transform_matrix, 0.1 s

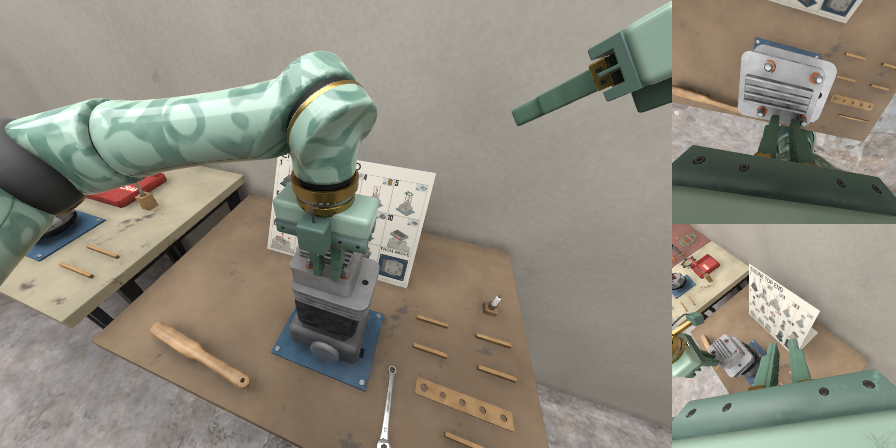R 495 -233 470, 59 40 -70, 57 -82 1, 15. L 407 11 285, -1 0 -100, -34 -94 0, 15. Base. Head 0 41. Camera 183 -1 567, 75 0 -66, 0 -100 0
right matrix: 0.567 0.572 0.593 0.495 0.407 -0.820 0.402 -0.233 0.716 0.013 -0.698 0.470; gripper: 0.015
left matrix: 0.941 -0.339 -0.005 0.407 -0.339 -0.941 0.004 0.011 -0.007 -0.002 -1.000 0.285; gripper: 0.015
base: 0.000 0.000 0.000
head: 0.001 0.722

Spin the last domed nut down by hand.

right matrix: 0.565 0.572 0.594 0.493 0.408 -0.820 0.402 -0.232 0.717 0.015 -0.697 0.471
left matrix: 0.941 -0.339 -0.003 0.406 -0.339 -0.941 0.003 0.007 -0.003 -0.002 -1.000 0.285
